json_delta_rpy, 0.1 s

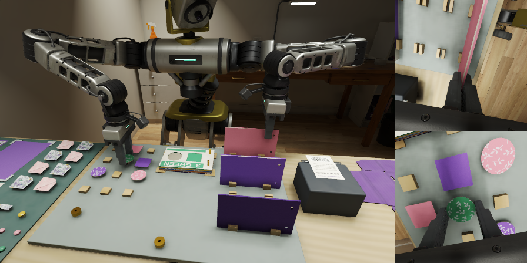R 371 -145 35, 0 0 -100, 100 4 0, 43. L 281 285 97, 0 -1 -100, -100 -3 0, 3. Base. Camera 896 184 445, -85 -16 -49, -17 98 -2

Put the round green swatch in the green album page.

{"right": {"position": {"x": -1.6, "y": 9.4, "z": 6.0}, "grip": 0.32}, "left": {"position": {"x": 0.0, "y": 0.0, "z": 8.2}, "grip": 0.00}}
